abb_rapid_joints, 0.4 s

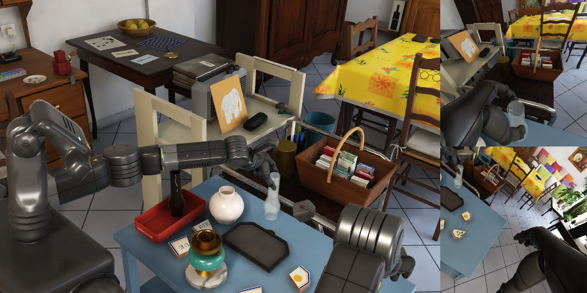R joints 53 115 -14 106 112 -77 9, 362 -482 360, 0 0 -100, 100 0 0, 96, tips 15 -12 123, 21 106 124, 4 106 125, -13 107 122, -28 104 102. L joints 95 -3 -81 37 46 -57 94, 777 -35 143, 28 -43 -86, -83 -55 0, 44, tips 15 -18 124, 24 -76 125, 6 -76 125, -10 -40 66, -21 -39 60. Torso joints 180. Base. Camera -165 -614 919, 65 55 -51, 65 -76 2
T_ROB_R: MoveAbsJ [52.6,114.6,-14.4,106.0,112.0,-76.6,8.9], vmax, fine, tool0;
T_ROB_R: g_MoveTo 96.0;
T_ROB_R: Set_thumb [15.0,-12.0,123.1];
T_ROB_R: Set_index [21.1,105.6,124.2];
T_ROB_R: Set_middle [4.0,106.3,125.3];
T_ROB_R: Set_ring [-12.5,106.7,121.6];
T_ROB_R: Set_little [-28.1,104.4,102.2];
T_ROB_L: MoveAbsJ [94.9,-3.4,-80.8,37.5,46.3,-57.4,93.9], vmax, fine, tool0;
T_ROB_L: g_MoveTo 43.6;
T_ROB_L: Set_thumb [15.1,-17.6,124.4];
T_ROB_L: Set_index [24.1,-76.2,125.5];
T_ROB_L: Set_middle [6.1,-76.2,125.1];
T_ROB_L: Set_ring [-9.7,-39.9,65.8];
T_ROB_L: Set_little [-21.1,-38.8,59.8];
Set_torso [180.1];
Set_base [0.0,0.0,0.0];

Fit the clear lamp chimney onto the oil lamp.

T_ROB_R: MoveAbsJ [52.7,114.7,-14.2,105.9,112.1,-76.7,8.9], vmax, fine, tool0;
T_ROB_L: MoveAbsJ [93.5,-3.3,-84.7,37.2,47.0,-54.5,96.3], vmax, fine, tool0;
T_ROB_L: g_MoveTo 30.2;
T_ROB_L: Set_thumb [15.3,-23.3,124.4];
T_ROB_L: Set_index [24.1,-68.2,125.4];
T_ROB_L: Set_middle [6.1,-69.2,125.1];
T_ROB_L: Set_ring [-9.8,-40.0,65.8];
T_ROB_L: Set_little [-20.9,-38.7,59.9];
Set_torso [179.1];
Set_base [0.0,-0.1,0.0];
